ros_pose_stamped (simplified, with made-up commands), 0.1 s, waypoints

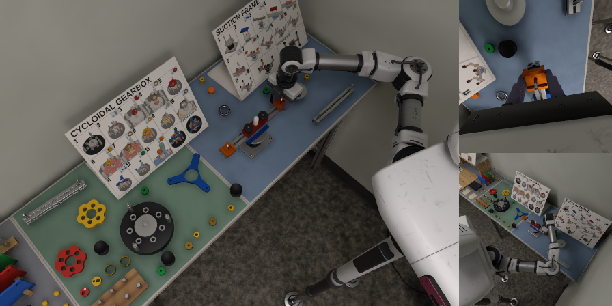R 707 94 118, -1 0 -100, -93 -37 0, 40. Base. Camera 79 569 1227, 41 -19 -89, -39 -92 1
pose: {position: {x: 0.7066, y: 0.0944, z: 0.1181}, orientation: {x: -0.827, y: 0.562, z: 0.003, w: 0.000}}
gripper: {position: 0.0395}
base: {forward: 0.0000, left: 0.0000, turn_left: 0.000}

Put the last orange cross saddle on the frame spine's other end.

pose: {position: {x: 0.7066, y: 0.0943, z: 0.1060}, orientation: {x: -0.825, y: 0.565, z: 0.003, w: 0.001}}
gripper: {position: 0.0012}
